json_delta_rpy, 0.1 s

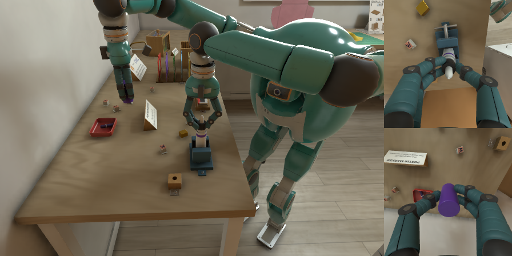R 590 -265 206, 0 0 -100, 49 87 0, 22, tips 0 -20 145, 12 18 146, -12 19 146. L 472 -74 135, 0 0 -100, -62 79 0, 14, tips 0 20 145, 12 -12 146, -12 -12 146. Base. Camera 867 296 501, -57 -59 -58, -72 70 0

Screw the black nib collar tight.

{"right": {"grip": 0.05}, "left": {"position": {"x": 0.5, "y": 0.5, "z": 0.4}, "rotation": {"roll": 0.0, "pitch": 0.0, "yaw": 0.2}, "grip": 0.00, "thumb": {"thumb_x": 0.0, "thumb_y": 1.5, "thumb_z": 1.2}, "index": {"index_x": 0.0, "index_y": -2.2, "index_z": 0.9}, "middle": {"middle_x": 0.0, "middle_y": -2.2, "middle_z": 0.4}}}
